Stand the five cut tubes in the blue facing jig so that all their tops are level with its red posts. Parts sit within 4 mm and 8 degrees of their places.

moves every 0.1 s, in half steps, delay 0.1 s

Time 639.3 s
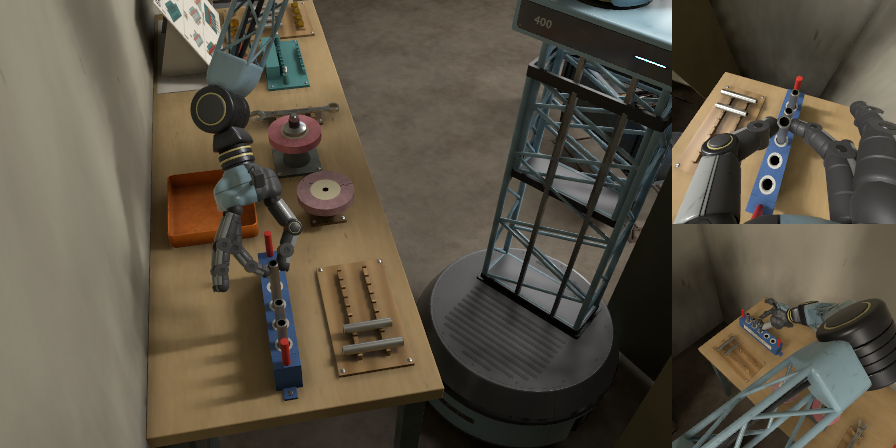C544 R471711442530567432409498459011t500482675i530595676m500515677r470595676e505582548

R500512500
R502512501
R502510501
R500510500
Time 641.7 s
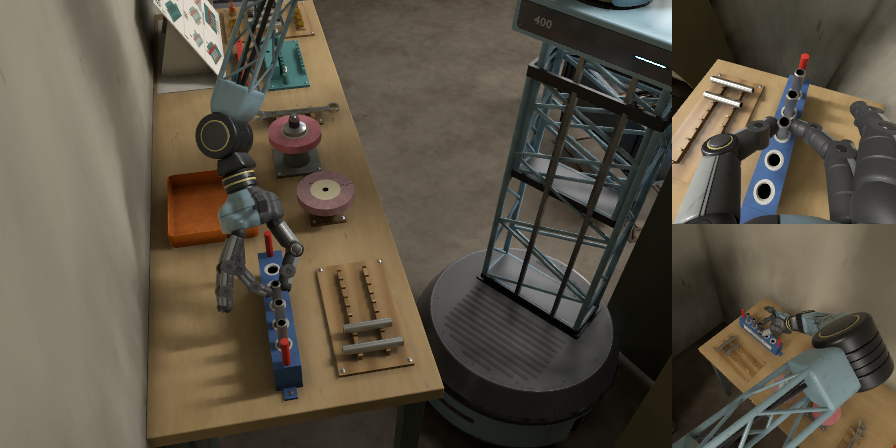C544 R471725442530567432409498459011t500482675i530595676m500515677r470595676e503593547

hold
R500500500
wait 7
Rt500518492m500471486
Rt500505498m500491497
Rt500499500m500500501
Rm500501500
hold
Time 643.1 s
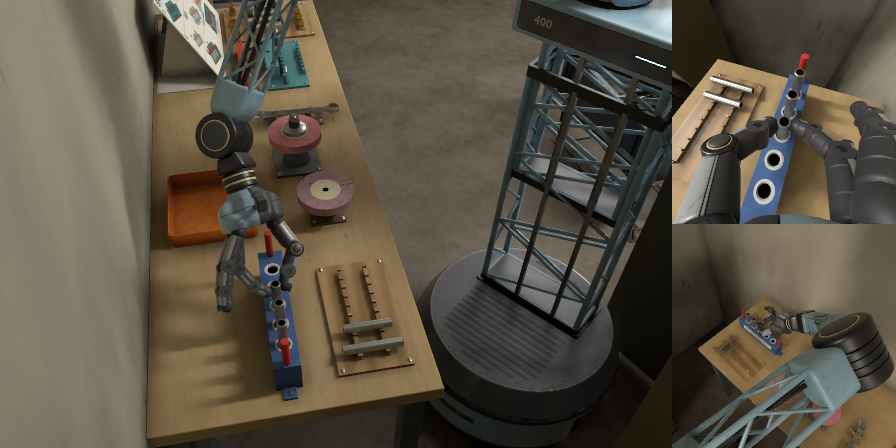C544 R471725442530567432409498459014t500480675i530595676m500517678r470595676e503593547

Rt500499500m500500499
Rt500497500m500502499
Rt500495499m500504499
hold
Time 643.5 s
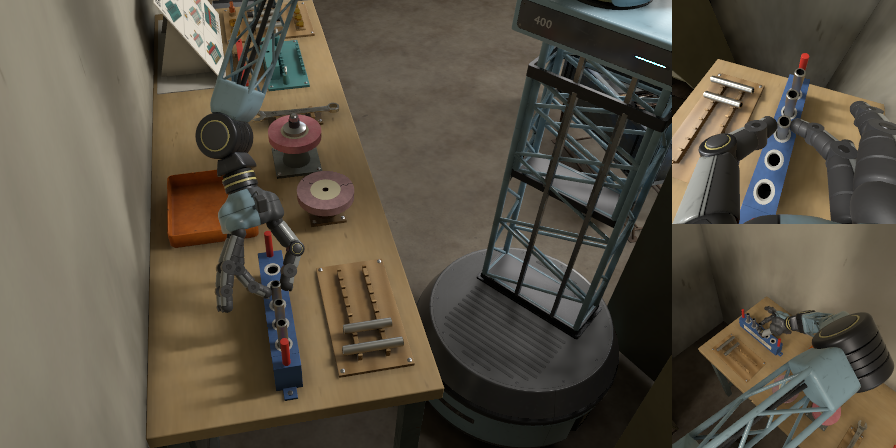C544 R471725442530567432409498459019t500477675i530595676m500519677r470595676e503593547

Rt500498500i500508496m500503500r500508496
R500494500t500499501i500517491m500502501r500519490
R501480504i500519489r500520488
R501464509501498503500t500499501i500516489m500501501r500518488
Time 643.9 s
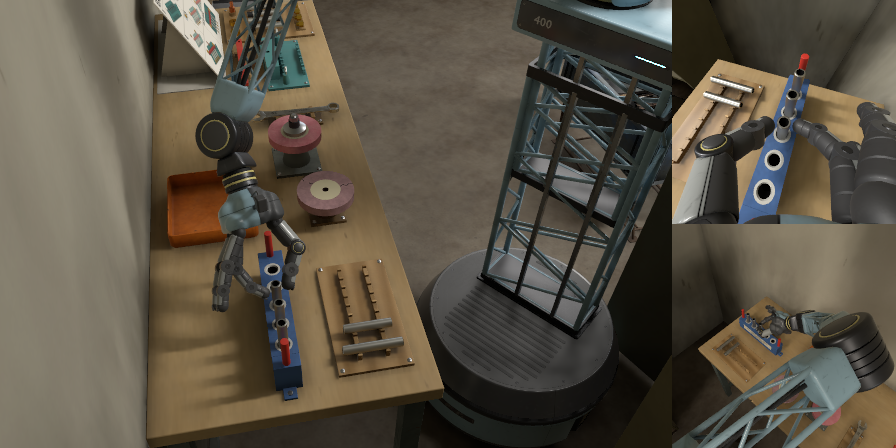C544 R471723442530567432409498459025t500475675i530609669m500523678r470610668e503591547

R508452509503494509500i500513490m500501500r500513490
R518450502506490521500i500510492r500509493
R533456496510484533500i500507494r500505496
R543464491513480542500
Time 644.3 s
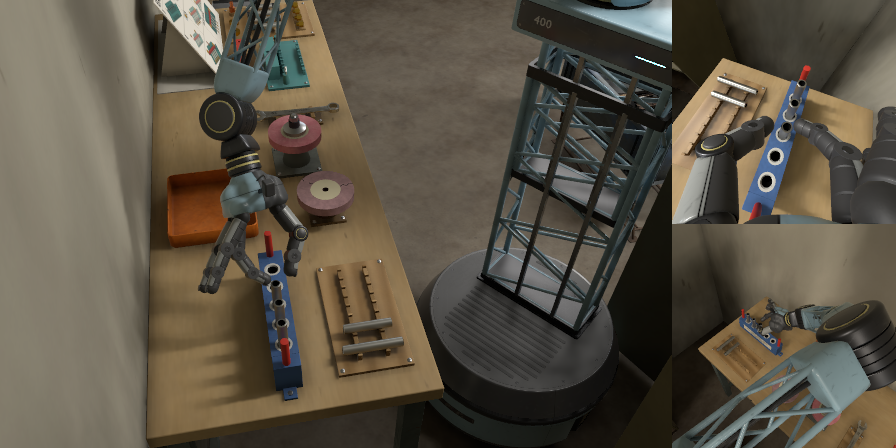C544 R474714443525573436413488453026t500474676i530623659m500524678r470624658e506578548

R546470488516476547500i500502498r500501499
R545478486517476550500
R541494484517476550500
R539510484515478549500
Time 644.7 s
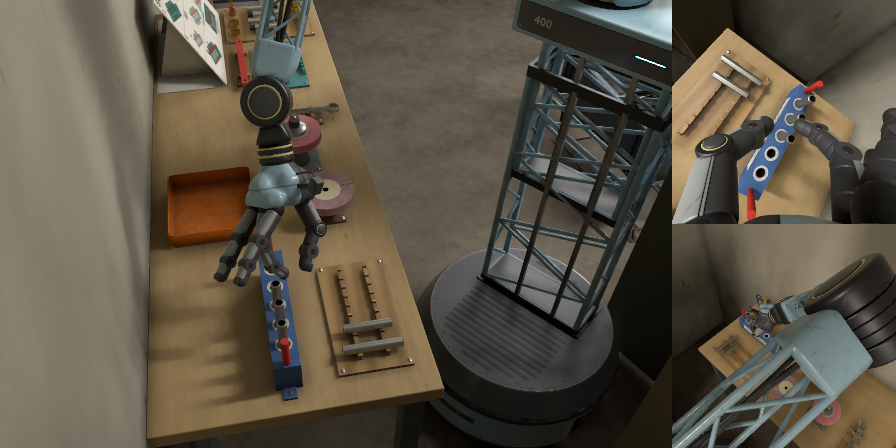C544 R483710440507585447429467438026t500474676i530624657m500524678r470624657e512560539

R534524482516478547500
R530532480518478548500
R528538480517478550500
R530538479517478550500e531488375
